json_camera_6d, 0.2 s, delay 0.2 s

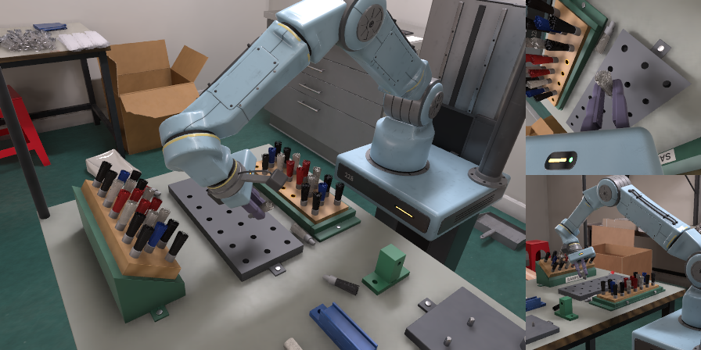R -8 65 689, 52 59 62, -11 77 -63, 13. Base. Camera 1307, 3 -85 -53
{"arm": {"position": [-0.008, 0.065, 0.689], "rotation": [0.849, -0.256, -0.461, -0.111, 0.768, -0.631], "gripper": 0.013}, "base": [0.000, 0.000, 0.000]}

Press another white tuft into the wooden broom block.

{"arm": {"position": [0.015, 0.047, 0.722], "rotation": [0.742, -0.516, -0.427, 0.134, 0.739, -0.660], "gripper": 0.000}, "base": [0.000, 0.000, 0.000]}
